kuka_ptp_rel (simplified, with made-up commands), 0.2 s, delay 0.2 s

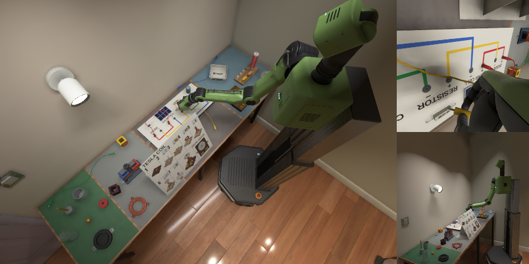R joints 15 4 69 -42 -94, 604 -255 98, 56 -65 -52, 38 75 -54, 0, tips 18 35 106, 19 55 108, 6 45 63, -10 43 56. Torso joints 843. Base. Camera 399 506 1238, 5 -43 -90, -99 -13 1

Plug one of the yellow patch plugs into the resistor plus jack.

PTP_REL {A1 -0.63, A2 -0.43, A3 -2.52, A4 7.71, A5 6.09}
GRIP(0.2)
